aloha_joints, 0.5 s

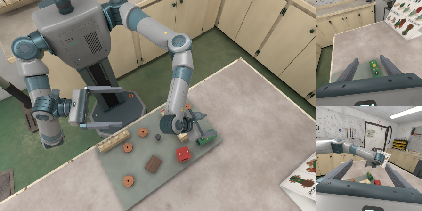R joints 47 19 -13 130 -114 74 7, 590 -28 417, 48 87 -11, 87 -49 -5, 128. L joints 96 15 -105 64 59 -108 -59, 791 290 209, 17 74 -65, 97 -23 0, 84. Torso joints 802. Base. Camera 937 -65 1008, -40 24 -88, 55 83 -3
[1.667, 0.268, -1.824, 1.117, 1.033, -1.885, -1.033, 0.66, 0.812, 0.333, -0.225, 2.264, -1.985, 1.284, 0.127, 1.00, 0.802, 0.000, 0.000, 0.000]

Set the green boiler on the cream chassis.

[1.537, 0.116, -1.799, 0.736, 1.076, -1.775, -1.049, 0.66, 0.814, 0.333, -0.225, 2.265, -1.984, 1.285, 0.129, 1.00, 0.802, 0.000, 0.000, 0.000]
